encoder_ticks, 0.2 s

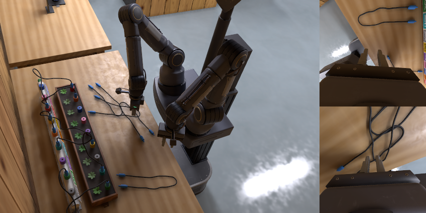R joints -4 41 29 126 122 -44 105, 322 -57 50, 1 0 -100, -40 -91 -1, 18. L joints 84 -22 70 129 2 53 -137, 291 258 181, 0 0 -100, 86 -52 0, 28. Torso joints 501. Base. Camera 767 863 1326, -35 -54 -76, -90 41 13
2000,2519,2378,3479,3434,1546,3238,18,3005,1796,2842,3517,2070,2654,488,28,501,0,0,2048

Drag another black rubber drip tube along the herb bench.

1994,2550,2354,3477,3399,1563,3244,18,3007,1796,2843,3517,2070,2654,488,28,501,0,0,2048
